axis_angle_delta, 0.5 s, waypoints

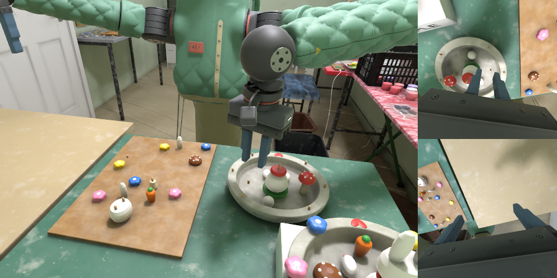R 755 -301 296, 0 0 -100, 0 -100 0, 110. L 739 257 102, 0 0 -100, -38 -93 0, 26. Camera 1185 274 406, -83 -21 -51, -25 97 1

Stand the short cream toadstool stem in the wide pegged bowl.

right position: 0.0 -0.2 0.0; rotation: 0.34 -0.94 -0.07 0.1
left position: 4.2 -19.4 -2.9; rotation: 0.01 -0.01 1.00 20.1
